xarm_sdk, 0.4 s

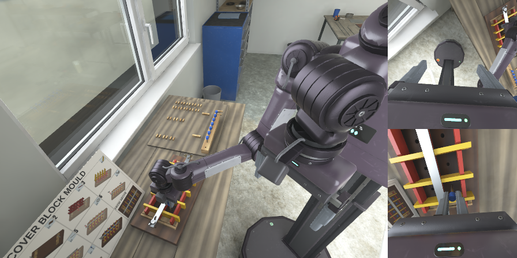R 495 -365 92, 0 0 -100, -50 87 0, 14. L 375 -24 520, 0 0 -100, 0 -100 0, 110. Base. Camera 602 56 854, -38 -64 -66, -84 55 -5
right.set_servo_cartesian([494.6, -365.0, 92.5, -179.8, 0.0, -150.3])
right.set_gripper_position(110)
left.set_servo_cartesian([375.4, -24.1, 520.2, -179.9, 0.1, 0.0])
left.set_gripper_position(850)
base.move(0.0, 0.0, 0.0)

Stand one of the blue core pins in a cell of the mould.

right.set_servo_cartesian([495.2, -364.5, 87.2, -179.9, 0.1, -150.3])
right.set_gripper_position(0)
left.set_servo_cartesian([375.6, -24.1, 520.2, -179.9, 0.2, 0.0])
